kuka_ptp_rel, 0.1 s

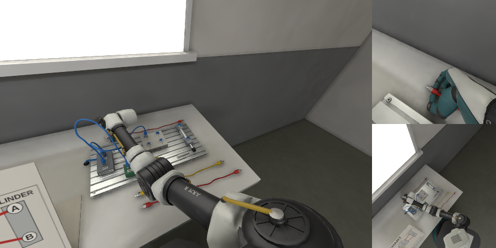R joints 58 -4 49 11 -60 15, 740 -127 -3, 5 38 -92, 99 -12 0, 5, tips 18 32 107, 18 61 109, 6 43 74, -10 40 66, -21 39 60. Torso joints 259. Base. Head -41 36. Camera 113 -60 565, 55 -53 -65, -65 -76 7

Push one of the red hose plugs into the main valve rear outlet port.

PTP_REL {A1 -0.03, A2 0.00, A3 0.08, A4 0.00, A5 -0.04, A6 0.00}
GRIP(0.0)
SET_thumb({thumb_x 1.9, thumb_y 8.2, thumb_z -5.0})
SET_index({index_x 1.9, index_y -7.6, index_z -5.0})
SET_middle({middle_x 0.0, middle_y 0.0, middle_z -2.0})
SET_ring({ring_x 0.1, ring_y 0.0, ring_z -2.6})
SET_little({little_x 0.7, little_y -0.3, little_z -2.8})
